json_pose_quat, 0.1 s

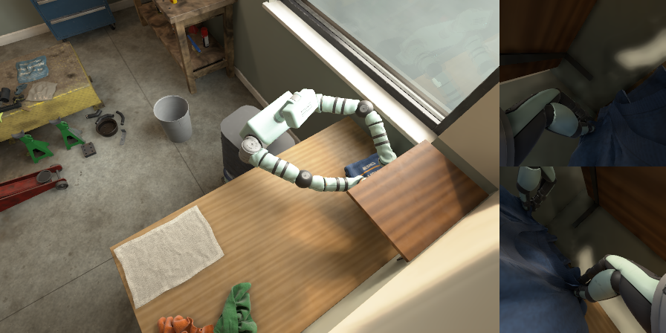R 819 85 58, 46 9 -88, 87 16 47, 0, tips 10 35 104, 17 44 106, 3 36 105. L 847 277 83, 56 10 -82, -81 -15 -57, 0, tips 13 -30 105, 18 -40 105, 6 -43 107. Base. Camera 643 -761 1342, -33 35 -88, 70 71 3
{"right": {"position": [0.819, 0.085, 0.058], "rotation": [0.153, 0.621, 0.746, 0.187], "gripper": 0.000, "thumb": [0.010, 0.035, 0.104], "index": [0.017, 0.044, 0.106], "middle": [0.003, 0.036, 0.105]}, "left": {"position": [0.847, 0.277, 0.083], "rotation": [0.230, -0.733, 0.610, -0.192], "gripper": 0.000, "thumb": [0.013, -0.030, 0.105], "index": [0.018, -0.040, 0.105], "middle": [0.006, -0.043, 0.107]}, "base": [0.000, 0.000, 0.000]}

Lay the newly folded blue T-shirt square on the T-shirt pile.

{"right": {"position": [0.818, 0.084, 0.060], "rotation": [0.159, 0.619, 0.744, 0.193], "thumb": [0.015, 0.056, 0.095], "index": [0.016, 0.027, 0.099], "middle": [0.005, 0.031, 0.101]}, "left": {"thumb": [0.015, -0.054, 0.095], "index": [0.016, -0.026, 0.098], "middle": [0.004, -0.033, 0.101]}}
